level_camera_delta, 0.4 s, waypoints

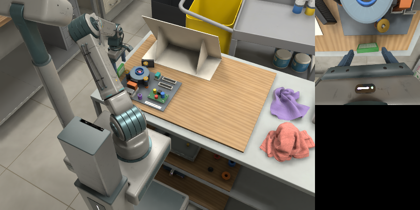R -243 1103 1211, 0 100 -1, -41 0 -91, 86. Base. Camera 1180, -3 77 64, 100 3 0

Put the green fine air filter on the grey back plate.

R500525500501499500500 B500500500
